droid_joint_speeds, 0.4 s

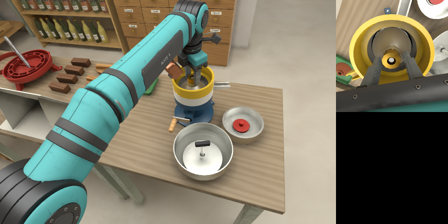R joints 19 22 70 0 87 -150, 834 -269 209, 0 0 -100, -76 -65 -1, 45. Camera 274 -343 721, 60 20 -78, 18 -98 -12

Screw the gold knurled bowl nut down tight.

[-0.01, 0.00, -0.01, -0.02, 0.02, 0.00, 0.96]
